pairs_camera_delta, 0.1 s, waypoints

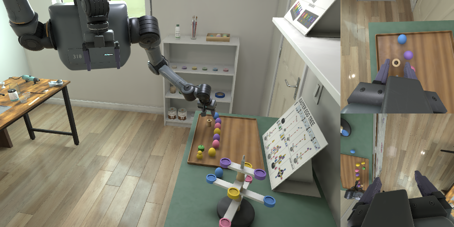R -244 -175 939, 1 88 48, -99 9 -14, 94. L 227 -3 1493, 26 52 82, 89 21 -41, 41. Base. Camera 816, -1 -88 -48

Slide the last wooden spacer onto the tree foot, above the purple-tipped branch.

R: position x=+0 y=+0 z=+0 | L: position x=+1 y=+7 z=+5 | base forward=+0 left=+0 turn_left=+0.0
